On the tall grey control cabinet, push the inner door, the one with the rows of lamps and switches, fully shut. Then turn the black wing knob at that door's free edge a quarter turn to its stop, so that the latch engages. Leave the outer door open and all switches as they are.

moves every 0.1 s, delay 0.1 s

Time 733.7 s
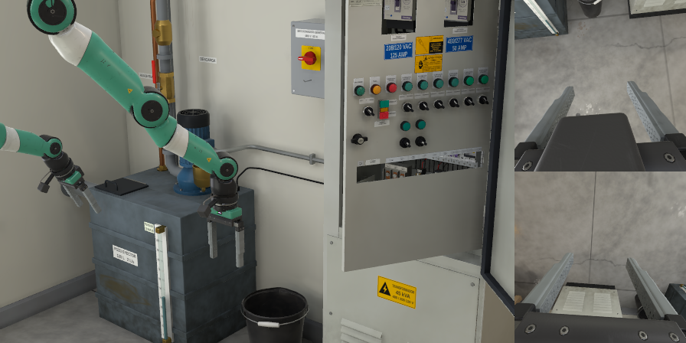C518 R475701698500600500425500566080e434597685 L367700800532588536575500434080e313615738

hold
R500500499
R501501495498498499500
R502502487496496498500
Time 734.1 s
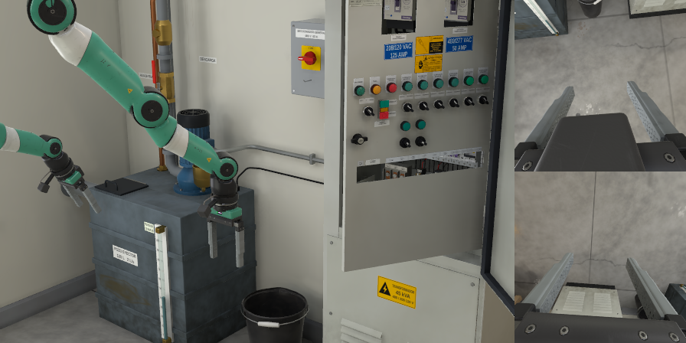C518 R476701697500600499424501565080e434597685 L367700800532588536575500434080e313615738

R504504477493493497500
R507505467491490496500
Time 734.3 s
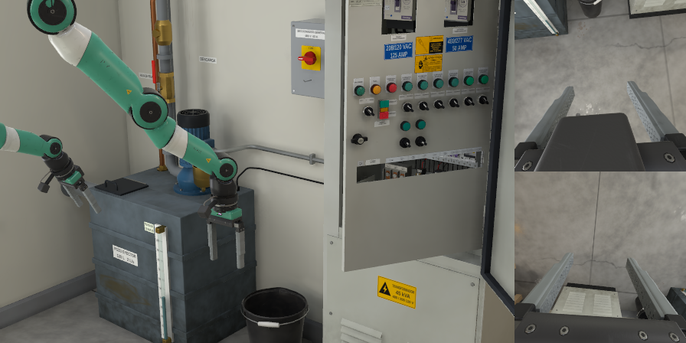C518 R476702694502600496422504562080e433598684 L367700800532588536575500434080e313615738

R512505459488486494500
R520503450486484491500
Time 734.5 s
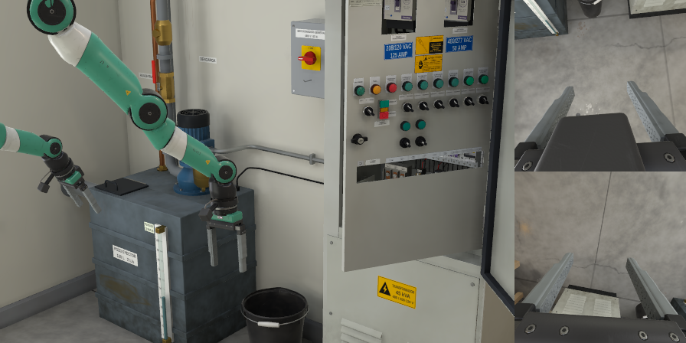C518 R478703687506599489417511555080e433598683 L367700800532588536575500434080e313615738

R531501444485482486500
R542497442486482480500
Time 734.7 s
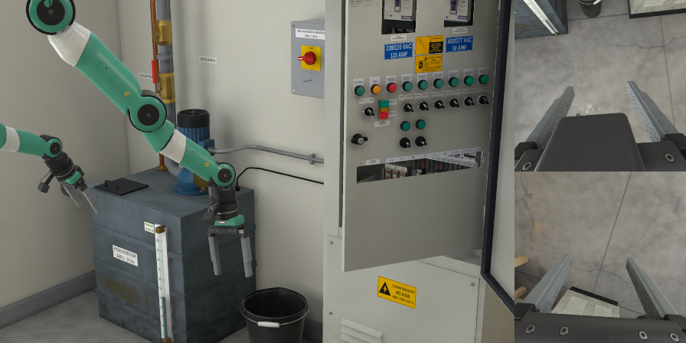C518 R483703676515597482413522544080e433599680 L367700800532588536575500434080e313615738

R548493446489482476500
R550487452491482474500
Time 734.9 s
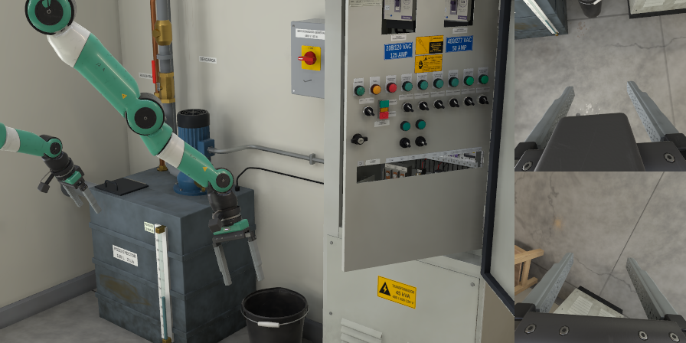C518 R492703666531592477413537532080e432600676 L367700800532588536575500434080e313615738

R548482459492481474500
R543478466493479474500
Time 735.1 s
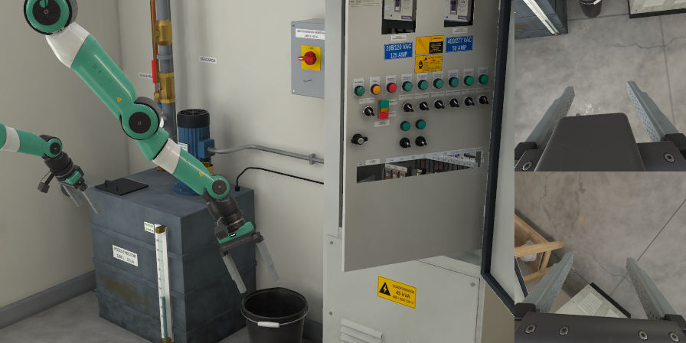C518 R501699658549585478417553519080e431601672 L367700800532588536575500434080e313615738

R534476473493476475500
R525475481493474476500
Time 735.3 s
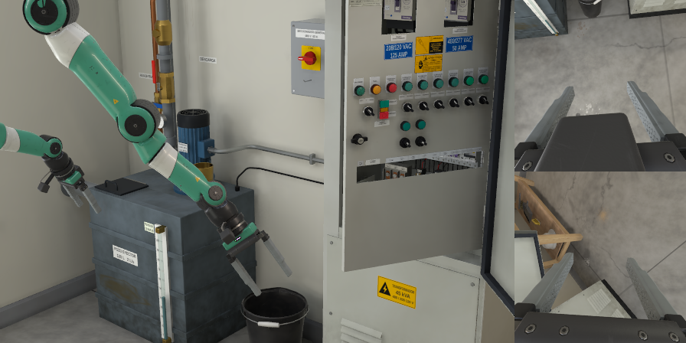C518 R508695653564575483425565505080e429602667 L367700800532588536575500434080e313615738

R516473491495472477500e484507476
R507472500497472478500
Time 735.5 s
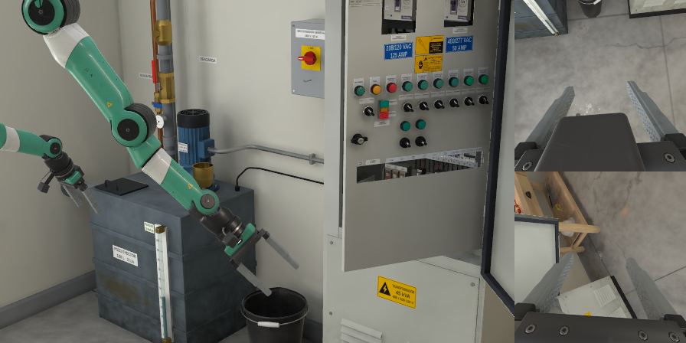C518 R512690650577564492436576490080e427603663 L367700800532588536575500434080e313615738

R498470507501473479500
R494465510504475479500
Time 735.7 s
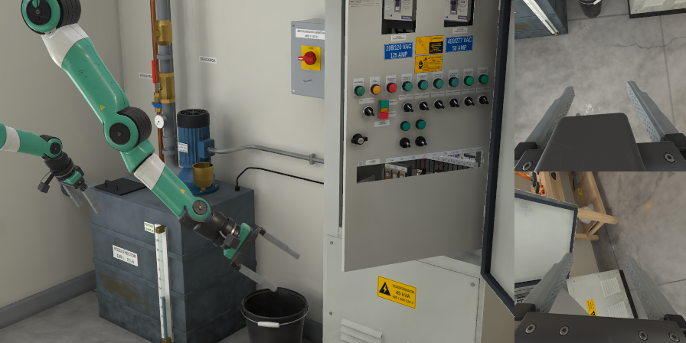C518 R512685651584553507449583480080e424604659 L367701800532588536575500434080e313615738

R492458510508478479500
R491449506511480480500
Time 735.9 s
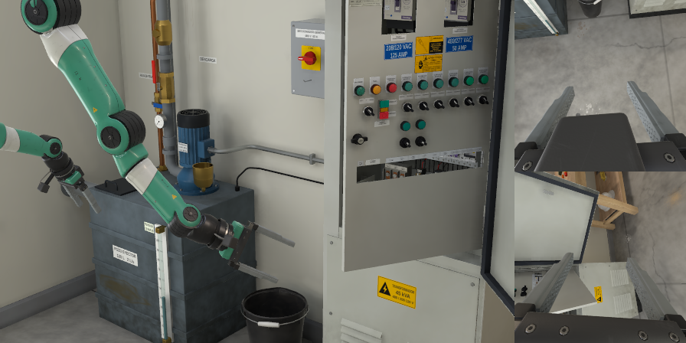C518 R511678653588541521463590477080e421605655 L367701800532588536575500434080e313615738

R491440498514483480500
R491432489515484481500
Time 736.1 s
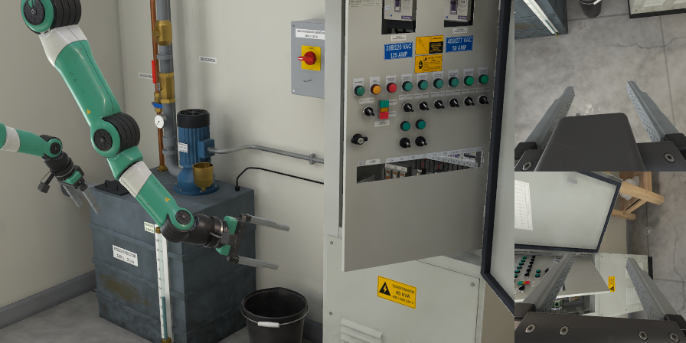C518 R509668653589528535477595481080e418606652 L367700800532588536575500434080e313615738

R490427481514486483500
R485429478512486486500
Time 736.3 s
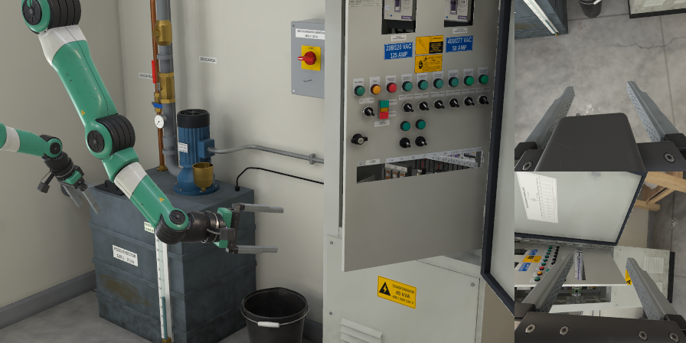C518 R507655650588515545489599489080e416605648 L367701800532588536575500434080e313615738

R479437479510486490500
R476446481508487493500
